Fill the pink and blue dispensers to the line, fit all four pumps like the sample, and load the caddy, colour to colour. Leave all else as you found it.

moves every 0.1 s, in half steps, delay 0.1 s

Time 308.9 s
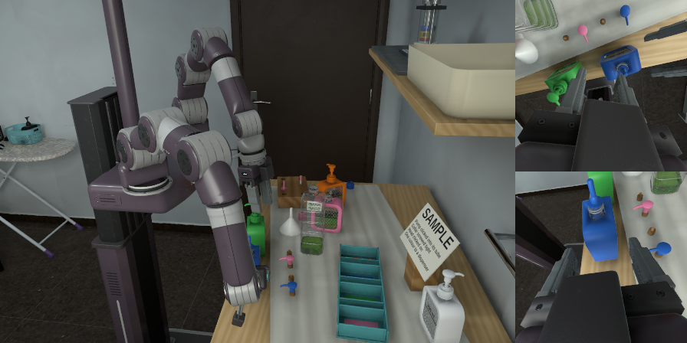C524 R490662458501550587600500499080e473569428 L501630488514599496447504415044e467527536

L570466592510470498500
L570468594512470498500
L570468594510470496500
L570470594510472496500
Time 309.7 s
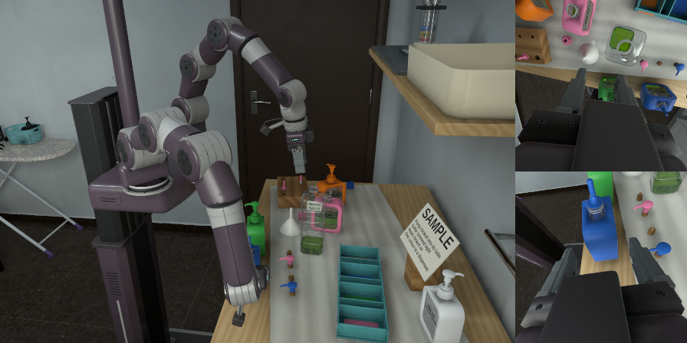C524 R490662458501550587600500499080e472569428 L532617524514598513486515402044e477521552

L566486599506478492500
L566494601506480490500
L564504601506482490500
L562514601504484490500
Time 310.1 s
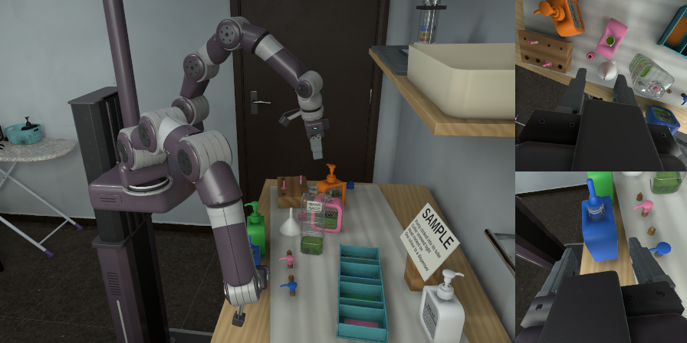C524 R490662458501550587600500499080e472569428 L546614544516597519502519402044e483522559

L562524599502486490500
L558536599502488488500
L556544595500490488500
L550552593498490488500
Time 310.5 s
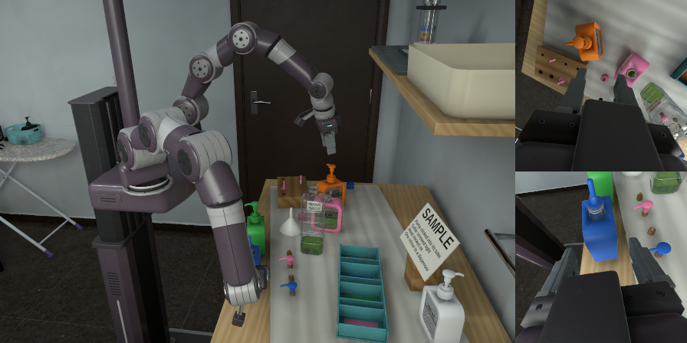C524 R490662458501550587600500498080e472569428 L559619564520595522514520403044e491527567

L548558591498492486500
L548564589498494486500
L546566585496494486500
L544568585496496486500
